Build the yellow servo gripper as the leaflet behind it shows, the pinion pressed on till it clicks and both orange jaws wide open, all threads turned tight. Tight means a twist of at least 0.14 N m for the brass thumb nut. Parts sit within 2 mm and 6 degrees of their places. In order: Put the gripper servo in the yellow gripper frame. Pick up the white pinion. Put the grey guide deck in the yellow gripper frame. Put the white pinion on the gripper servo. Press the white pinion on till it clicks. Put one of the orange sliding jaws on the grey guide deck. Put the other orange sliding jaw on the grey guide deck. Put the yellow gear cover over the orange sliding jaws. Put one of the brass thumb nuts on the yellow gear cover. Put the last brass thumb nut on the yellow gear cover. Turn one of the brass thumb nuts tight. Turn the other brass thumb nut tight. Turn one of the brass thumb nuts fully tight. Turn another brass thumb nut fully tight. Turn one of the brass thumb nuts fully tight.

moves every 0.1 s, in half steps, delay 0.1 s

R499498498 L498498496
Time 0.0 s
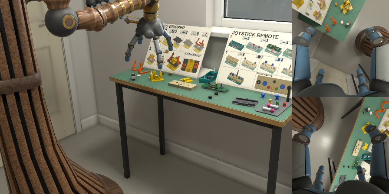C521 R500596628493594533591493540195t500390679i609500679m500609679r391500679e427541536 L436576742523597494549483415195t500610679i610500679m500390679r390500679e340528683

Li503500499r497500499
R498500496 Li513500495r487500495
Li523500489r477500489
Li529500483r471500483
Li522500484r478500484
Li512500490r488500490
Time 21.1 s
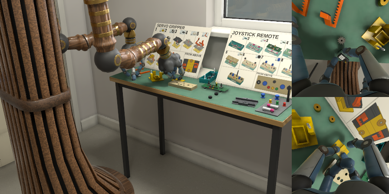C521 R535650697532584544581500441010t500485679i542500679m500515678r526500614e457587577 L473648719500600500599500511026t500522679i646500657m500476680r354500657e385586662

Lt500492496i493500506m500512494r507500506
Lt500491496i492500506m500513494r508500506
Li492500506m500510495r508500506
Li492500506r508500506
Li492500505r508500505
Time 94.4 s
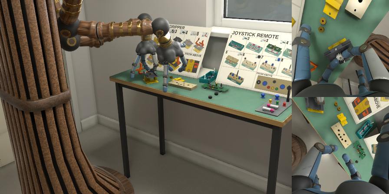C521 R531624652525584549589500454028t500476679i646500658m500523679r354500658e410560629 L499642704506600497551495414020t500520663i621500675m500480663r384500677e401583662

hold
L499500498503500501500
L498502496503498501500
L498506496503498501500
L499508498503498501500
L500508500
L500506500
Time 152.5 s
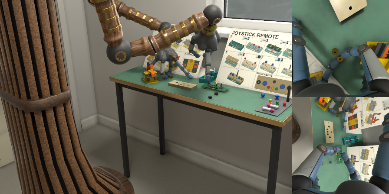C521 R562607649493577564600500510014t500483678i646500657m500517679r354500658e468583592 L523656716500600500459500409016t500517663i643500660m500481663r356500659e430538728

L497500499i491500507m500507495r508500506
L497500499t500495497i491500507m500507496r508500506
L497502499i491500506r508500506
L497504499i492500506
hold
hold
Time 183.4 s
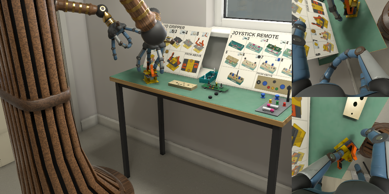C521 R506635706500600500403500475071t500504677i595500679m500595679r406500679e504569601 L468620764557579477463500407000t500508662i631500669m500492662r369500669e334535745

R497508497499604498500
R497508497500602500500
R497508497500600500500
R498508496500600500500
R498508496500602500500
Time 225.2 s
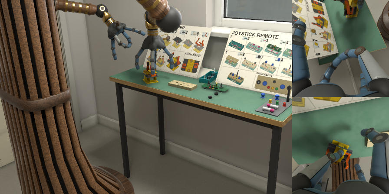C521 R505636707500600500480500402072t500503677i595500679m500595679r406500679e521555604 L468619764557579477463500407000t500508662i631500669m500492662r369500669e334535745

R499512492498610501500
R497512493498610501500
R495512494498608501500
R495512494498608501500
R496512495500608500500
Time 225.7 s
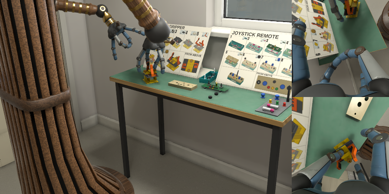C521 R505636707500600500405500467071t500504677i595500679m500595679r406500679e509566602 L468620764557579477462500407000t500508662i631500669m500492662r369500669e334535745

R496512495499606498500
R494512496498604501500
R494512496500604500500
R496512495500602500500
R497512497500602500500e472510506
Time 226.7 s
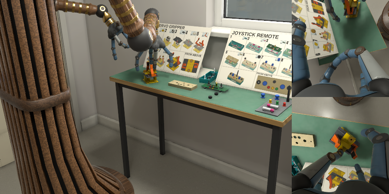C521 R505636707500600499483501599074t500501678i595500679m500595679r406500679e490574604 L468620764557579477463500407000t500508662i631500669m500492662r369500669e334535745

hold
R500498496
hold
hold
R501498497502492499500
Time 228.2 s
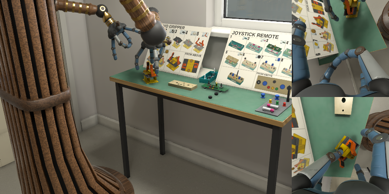C521 R505635707500600500403500478075t500500678i595500679m500595679r406500679e505568602 L468620764557579477463500407000t500508662i631500669m500492662r369500669e334535745

R498498496501396502500
R501498497501396502500
R501498497500396500500
R501498497500396500500
R499500498501402502500
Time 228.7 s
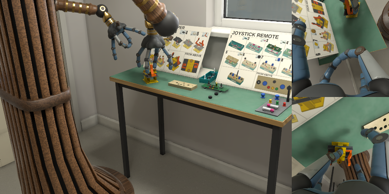C521 R505635707501600500468500405075t500500679i595500679m500595679r406500679e518559603 L468619764557579477463500407000t500508662i631500669m500492662r369500669e334535745

R498512496501440502500
R500522496501490502500
R500518496499544503500
R499516494498588501500 Lt500498499
R499516492498606501500
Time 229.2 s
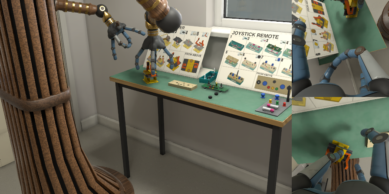C521 R505636707500600501482501402072t500503677i595500679m500595679r406500679e521556604 L468619764557579477463500407000t500508662i631500669m500492662r369500669e334535745

R497516493498608501500
R497516493498608501500
R494514492498608501500
R492514493498608501500 Lt500499499
R493514494500608500500
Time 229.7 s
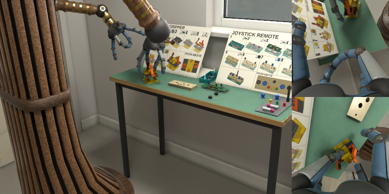C521 R506636707500600500406500465071t500504676i595500679m500595679r406500679e509566602 L468620764557579477462500407000t500508662i631500669m500492662r369500669e334535745

R493514494500606500500
R492514497498604501500
R493514499498604501500
R495514498500604500500e467512504
R497516497500604500500
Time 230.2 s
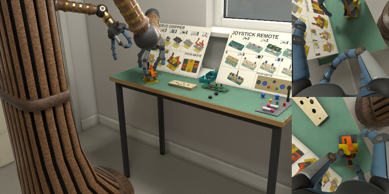C521 R505636706500600500421500561071t500504677i595500679m500595679r406500679e497572603 L468619764557579477463500407000t500508662i631500669m500492662r369500669e334535745

R497514497500602500500
R497512497500596500500
R497500497500560500500
R497488497
R498488496500504500500
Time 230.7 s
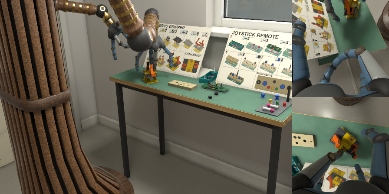C521 R505636707500600500483500599074t500501678i595500679m500595679r406500679e490574604 L468620764557579477463500407000t500508662i631500669m500492662r369500669e334535745

R500492496
hold
hold
hold
hold
R499500498500456500500
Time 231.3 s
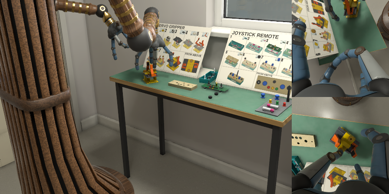C521 R505634706500600500484500599075t500500678i595500679m500595679r406500679e490574603 L468619764557579477463500407000t500508662i631500669m500492662r369500669e334535745

R499500498501412502500
R501500497503400501500e537486499
R501498497502400499500
R500498496500400500500
R501498497500400500500
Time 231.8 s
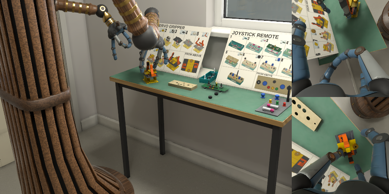C521 R505635707500600500422500563075t500500678i595501679m500595679r406500679e496572602 L468619764557579477463500407000t500508662i631500669m500492662r369500669e334535745

R501498497500400500500
R501498497500398500500
R499498498501396502500e550470504
R499498498501396502500
R500498496500394500500
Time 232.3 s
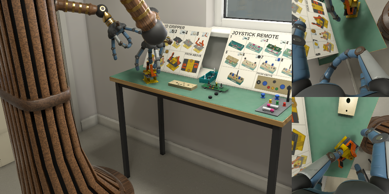C521 R505635707500600500405500468075t500500679i595501679m500595679r406500679e507567602 L468620764557579477463500407000t500508662i631500669m500492662r369500669e334535745

R501498497500394500500
R501498497501396502500
R501498497501396502500
R499500498501404502500
R499512498501442502500
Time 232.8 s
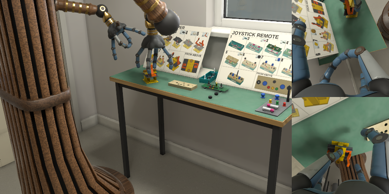C521 R505635707500600500479500402075t500500679i595501679m500595679r406500679e520557603 L468620764557579477463500407000t500508662i631500669m500492662r369500669e334535745

R500522496501488502500
R500518496500544500500
R499516494498588501500
R499516492498606501500
R497516493498608501500
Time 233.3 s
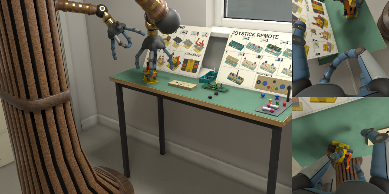C521 R505636707500600501472501404071t500504677i595500679m500595679r406500679e519558603 L468619764557579477463500407000t500508662i631500669m500492662r369500669e334535745

R496516491498608501500
R494516492498608501500
R492514493498608501500
R493514494500608500500
R493516494500606500500
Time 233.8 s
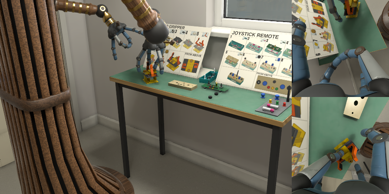C521 R506636707500600500403500475071t500504676i595500679m500595679r406500679e506567602 L468620764557579477462500407000t500508662i631500669m500492662r369500669e334535745

R492514497498604501500
R492514497499604503500
R495516498501604502500e467514504
R495516498500604500500e471512504
R496516500500602500500
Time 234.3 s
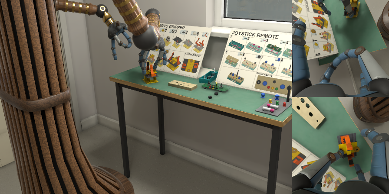C521 R505636706499600500427499569072t500503677i595500679m500595679r406500679e495572602 L468619764557579477462500407000t500508662i631500669m500492662r369500669e334535745

R496514500500596500500
R497502499500560500500
R499490498500520500500
R498488496
hold
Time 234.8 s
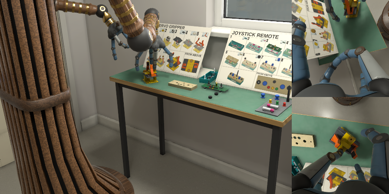C521 R505635707500600500484500599075t500500678i595500679m500595679r406500679e490575604 L468620764557579477463500407000t500508662i631500669m500492662r369500669e334535745

hold
hold
hold
hold
R501500497
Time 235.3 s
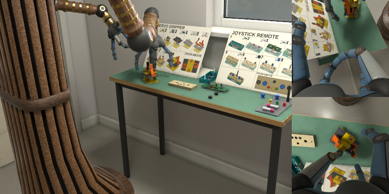C521 R505634706500600500484500599075t500500679i595500679m500595679r406500679e490575603 L468619764557579477463500407000t500508662i631500669m500492662r369500669e334535745

R501500497
hold
hold
R499500498500456500500
R499500498500414500500
R501498497502402499500 Lt500499499
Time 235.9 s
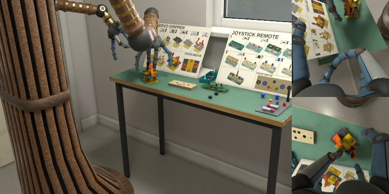C521 R504635707500600500461500592075t500500679i595501679m500595679r406500679e491574603 L468619764557579477463500407000t500508662i631500669m500492662r369500669e334535745

R501498497502400499500e539484498
R500498496500398500500
R501498497500400500500
R499498498500400500500
R501498497500396500500
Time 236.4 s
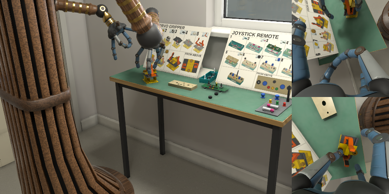C521 R505635707500600500402500519075t500500679i595501679m500595679r406500679e500571602 L468620764557579477463500407000t500508662i631500669m500492662r369500669e334535745

R501498497501394502500
R501498497501396502500
R498498496500396500500
R499496498500396500500e551460512
R501496497500396500500
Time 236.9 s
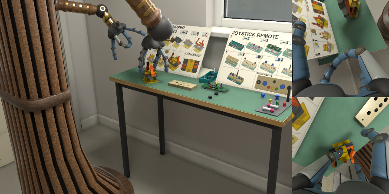C521 R504635707501600500433501426075t500500679i595501679m500595679r406500679e512564602 L468620764557579477463500407000t500508662i631500669m500492662r369500669e334535745

R503498497500396500500
R499500498501402502500
R499512498499440503500
R500524496499490503500
R498518496501544502500
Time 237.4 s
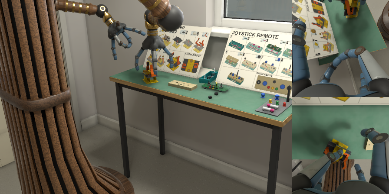C521 R505636707500600500505500400073t500502678i595500679m500595679r406500679e523554604 L468619764557579477463500407000t500508662i631500669m500492662r369500669e334535745

R499516492500588500500
R499516492498606501500
R497516493498608501500
R495516494498608501500
R494516492498608501500
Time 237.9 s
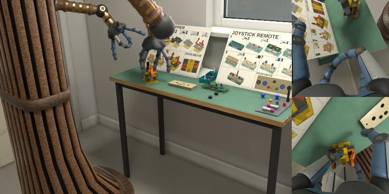C521 R506636707500600501428501431071t500504676i595500679m500595679r406500679e514562602 L468620764557579477463500407000t500508662i631500669m500492662r369500669e334535745

R492514493498608501500
R493514494500608500500
R493516494500606500500
R492514497501604502500
R492514497501604502500
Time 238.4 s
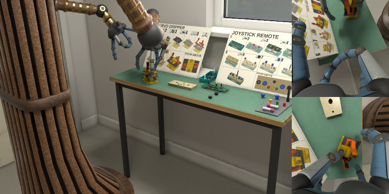C521 R506636706500600501403500526071t500504676i595500679m500595679r406500679e501570602 L468619764557579477462500407000t500508662i631500669m500492662r369500669e334535745

R495516498498604501500
R495516498498604501500
R496516500500602500500e473510503
R497514497500596500500e477508504
R497502497500560500500
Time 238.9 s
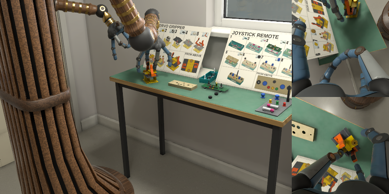C521 R505636706500600500467500594072t500503677i595500679m500595679r406500679e492574603 L468619764557579477463500407000t500508662i631500669m500492662r369500669e334535745

R497490497
R498488496
hold
hold
hold
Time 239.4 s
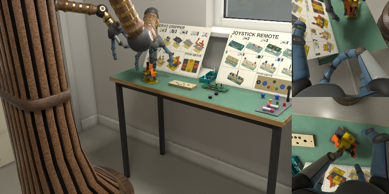C521 R505635707500600500484500599075t500500678i595500679m500595679r406500679e490575603 L468619764557579477463500407000t500508662i631500669m500492662r369500669e334535745

hold
hold
R501498497500458500500
R501498497500414500500
R501498497500402500500
R501498497501400502500
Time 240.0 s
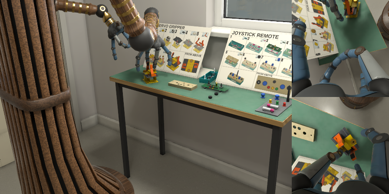C521 R505635707500600500453500588075t500500678i595501679m500595679r406500679e492574603 L468620764557579477463500407000t500508662i631500669m500492662r369500669e334535745

R501500497501400502500e539482500
R501498497502400499500
R499498498502398499500
R499498498500396500500
R501498497500396500500
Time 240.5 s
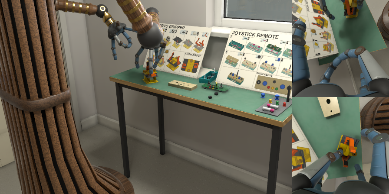C521 R505635707500600501400500509075t500500678i595501679m500595679r406500679e502570602 L468620764557579477463500407000t500508662i631500669m500492662r369500669e334535745

R501498497500396500500e551466506
R498498496501396502500
R501498497501396502500
R501498497500396500500
R501498497500396500500
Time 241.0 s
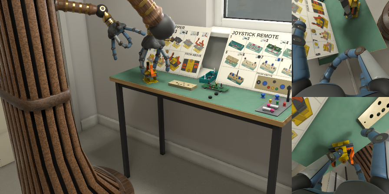C521 R505635707500600500441501419075t500500679i595501679m500595679r406500679e515561602 L468620764557579477463500407000t500508662i631500669m500492662r369500669e334535745

R499500498501402502500
R499512498501440502500
R500522496501490502500
R500518496498544501500
R499516494498588501500
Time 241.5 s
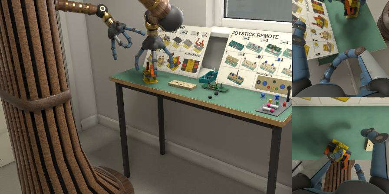C521 R505636707500600501503501400072t500502677i595501679m500595679r406500679e522554604 L468619764557579477463500407000t500508662i631500669m500492662r369500669e334535745

R499516492498606501500
R499514492498608501500
R497514493500608500500
R497514493500608500500
R495514494498608501500 Lt500498499
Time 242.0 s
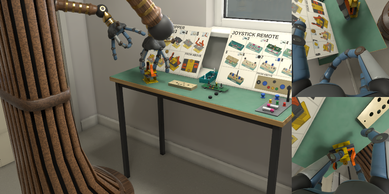C521 R505637707500600501421500439069t500505676i595500679m500595679r406500679e511564602 L468620764557579477463500407000t500508662i631500669m500492662r369500669e334535745

R493514494498610501500
R494514496500608500500
R494514496500604500500
R495512498500602500500
R497512497500604500500 Lt500499499
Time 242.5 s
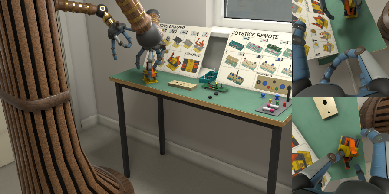C521 R505637707500600500407500536069t500506675i595500679m500595679r406500679e499571602 L468619764557579477462500407000t500508662i631500669m500492662r369500669e334535745

R497514497500604500500e472510506
R498514496500604500500
R499510498500596500500
R499498498500560500500
R500486496
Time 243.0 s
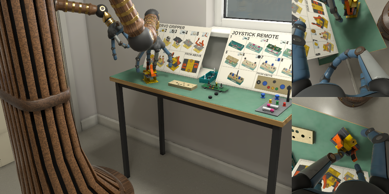C521 R505637707500600501476499597069t500506675i595500679m500595679r406500679e490574603 L468619764557579477463500407000t500508662i631500669m500492662r369500669e334535745

R502486495
hold
hold
hold
R498490496
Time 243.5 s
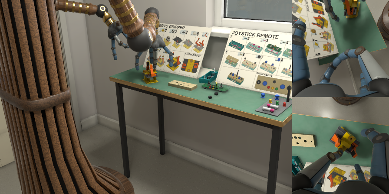C521 R505635707500600501484499599075t500500678i595500679m500595679r406500679e490575603 L468619764557579477463500407000t500508662i631500669m500492662r369500669e334535745

R498478496
R496466495500498500500
R489458494498494501500
R474464490498486501500
R460476485500476500500
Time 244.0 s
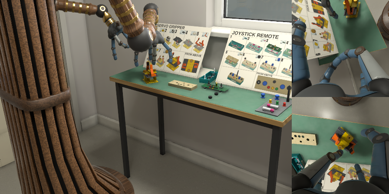C521 R504628706500600500482500598075t500500678i595500679m500595679r406500679e490574603 L468620764557579477463500407000t500508662i631500669m500492662r369500669e334535745

R452494482500472500500
R453510484500474500500
R466524487500480500500
R481532491498488501500
R493530494
